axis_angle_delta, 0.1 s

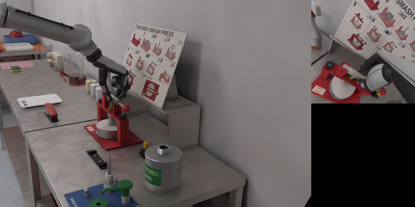R 694 126 188, 3 -1 -100, 100 -3 3, 14, tips 21 49 177, 34 83 179, 9 84 178, -15 61 80, -31 60 72. Base. Camera 186 -1100 615, 47 82 -33, 87 -49 2

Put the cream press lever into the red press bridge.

position: 0.0 0.0 -0.1; gripper: 1.7; thumb: 0.0 -0.1 0.0; index: 0.0 0.3 0.0; middle: 0.0 0.3 0.0; ring: 0.0 0.0 -0.1; little: 0.1 -0.1 0.0
base: 0.0 0.0 0.0
